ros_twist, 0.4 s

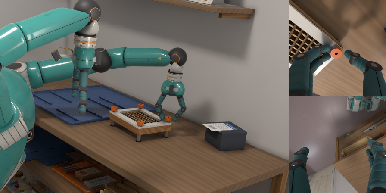R 292 -329 270, 0 0 -100, 0 100 0, 126, tips 0 -75 146, 12 74 147, -12 74 147. L 680 133 85, -1 0 -100, 90 -44 -1, 30, tips 0 24 145, 12 -24 146, -12 -23 147. Base. Camera 177 -1576 637, 22 94 -26, 97 -20 11

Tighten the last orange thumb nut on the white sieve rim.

right_twist: {linear: {x: 0.000, y: 0.000, z: 0.000}, angular: {x: 0.00, y: 0.00, z: 0.00}}
right_gripper: {position: 0.126}
right_thumb: {thumb_x: 0.000, thumb_y: 0.000, thumb_z: 0.000}
right_index: {index_x: 0.000, index_y: 0.000, index_z: 0.000}
right_middle: {middle_x: 0.000, middle_y: 0.000, middle_z: 0.000}
left_twist: {linear: {x: -0.001, y: 0.006, z: 0.001}, angular: {x: 0.00, y: -0.02, z: 2.03}}
left_gripper: {position: 0.030}
left_thumb: {thumb_x: 0.000, thumb_y: 0.000, thumb_z: 0.000}
left_index: {index_x: 0.000, index_y: 0.000, index_z: 0.000}
left_middle: {middle_x: 0.000, middle_y: 0.000, middle_z: 0.000}
cmd_vel: {linear: {x: 0.000, y: 0.000}, angular: {z: 0.000}}
